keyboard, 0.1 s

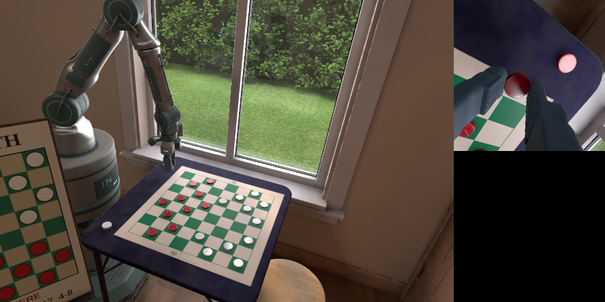R -190 721 1112, 0 98 20, 7 -20 98, 29. Base. Camera 1484, 3 50 87, 100 -7 0

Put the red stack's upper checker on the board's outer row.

> d7 f2 s15 e3 x9
